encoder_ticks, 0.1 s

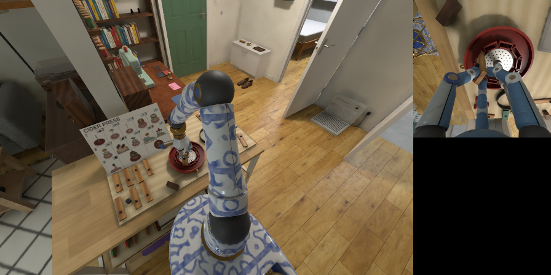R joints 26 35 23 112 -23 37 49, 483 -56 156, 0 -1 -100, 80 -59 0, 14, tips 0 -13 149, 13 9 148, -14 9 148. Torso joints 592. Base. Camera 5 108 853, 55 -36 -75, -55 -83 0
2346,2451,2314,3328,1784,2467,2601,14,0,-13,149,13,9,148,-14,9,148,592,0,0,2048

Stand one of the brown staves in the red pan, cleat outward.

2345,2452,2313,3327,1783,2466,2602,0,0,-2,143,14,2,146,-15,1,147,592,0,0,2048
